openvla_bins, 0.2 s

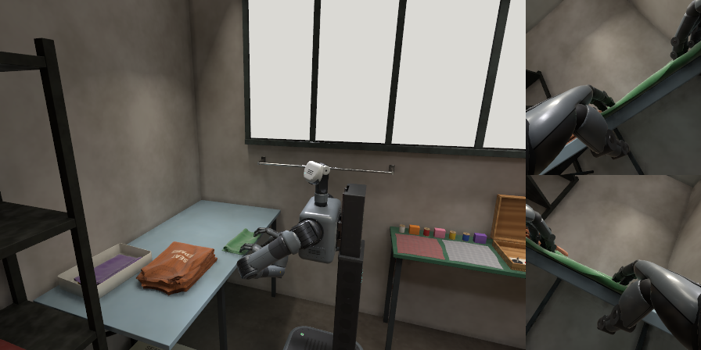R -23 425 1895, -81 56 17, -57 -83 -1, 66, tips 17 7 124, 27 88 125, 6 92 125, -16 90 121. L -90 473 1727, -73 48 48, 56 83 1, 69, tips 17 -8 124, 28 -93 125, 6 -93 125, -17 -91 121. Base. Camera 1680, -1 -97 -26

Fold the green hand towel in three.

128 128 128 133 124 144 174 128 130 128 128 126 128 128 127 128 128 126 128 128 128 128 134 123 146 181 128 127 129 128 128 128 128 128 128 128 129 128 128 128 128
